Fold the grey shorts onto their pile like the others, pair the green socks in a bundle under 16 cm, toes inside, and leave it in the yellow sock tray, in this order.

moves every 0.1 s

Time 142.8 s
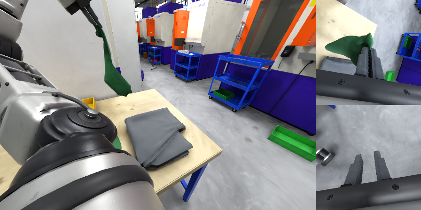C534 R631567251513598511598486510023e613520174 L445495386518579559571449547003e416506310 E554534

B500500510
B500500517
B500500525
R500500501 L499500500 B500500532
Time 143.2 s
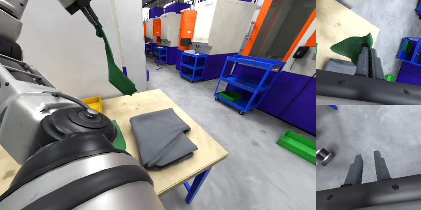C534 R631567251513598511598486510023e613520172 L444495385518579559572449547003e417506311 E554534

B500500539
L499500500 B500500545
B500500551
L499500500 B500500556
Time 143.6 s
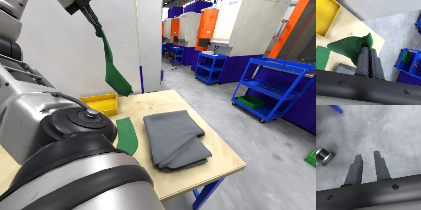C534 R631567251513598511598486510023e612520171 L444495385518579559572449547003e418506312 E554534

B500500562
R499500501 B500500567
L499500499 B500500571
B500500574
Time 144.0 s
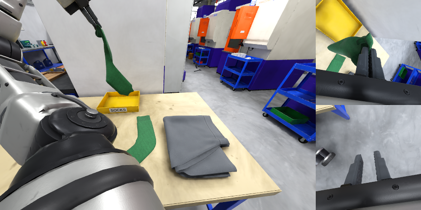C534 R631567251513598511598486510023e612520171 L444495385518579559571448547003e418507312 E554534

B500500578
B500500580
B500500582
L500499500500499500500 B500500583
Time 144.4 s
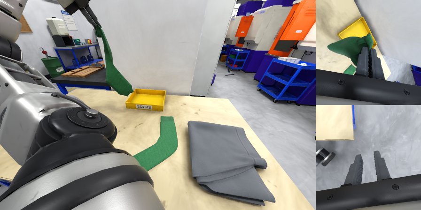C534 R631567251513598511598486510023e612520170 L444495385518579559571448547003e419507313 E554534

B500500584
B500500584
B500500584
B500500582
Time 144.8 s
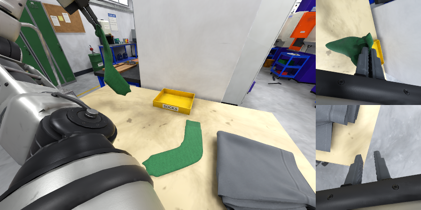C534 R631567251513598511598486510023e612520171 L444495385518579559571448548003e419506312 E554534

B500500580
B500500577
B500500574
B500500571
